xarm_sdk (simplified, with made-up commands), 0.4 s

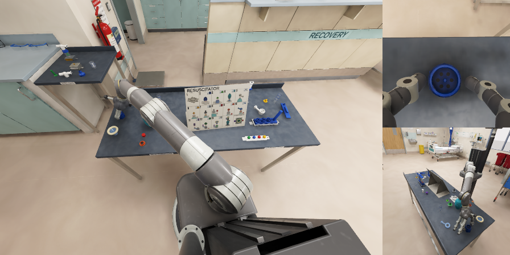R 750 533 44, 14 47 -87, 97 -23 3, 60, tips 0 -43 176, 30 125 157, 0 40 178, -30 125 157. Base. Camera 10 142 781, 55 -12 -82, -21 -98 0
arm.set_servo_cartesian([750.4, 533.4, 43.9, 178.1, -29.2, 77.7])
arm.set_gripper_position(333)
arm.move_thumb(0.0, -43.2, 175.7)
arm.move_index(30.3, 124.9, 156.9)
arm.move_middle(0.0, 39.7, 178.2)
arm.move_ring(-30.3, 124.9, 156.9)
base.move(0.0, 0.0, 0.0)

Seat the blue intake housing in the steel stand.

arm.set_servo_cartesian([751.0, 535.7, 36.2, 177.9, -29.4, 77.8])
arm.set_gripper_position(201)
arm.move_thumb(0.0, -35.3, 175.8)
arm.move_index(30.3, 123.9, 156.9)
arm.move_middle(0.0, 33.2, 178.0)
arm.move_ring(-30.3, 123.9, 156.9)
